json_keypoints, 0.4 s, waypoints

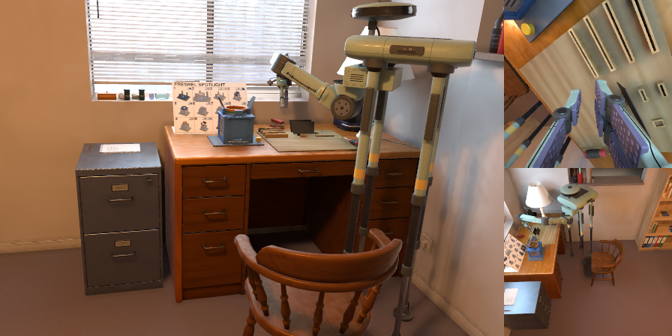R 647 -314 181, -22 29 -93, 14 -94 -32, 18. Base. Camera -252 1900 576, 41 -86 -31, -89 -45 5
{"arm": {"points": [672.9, -348.0, 292.5, 643.9, -295.9, 186.6, 649.1, -331.5, 174.5]}, "base": [0.0, 0.0, 0.000]}

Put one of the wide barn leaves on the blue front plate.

{"arm": {"points": [648.4, -404.6, 236.4, 593.1, -370.1, 133.8, 613.9, -398.8, 120.0]}}
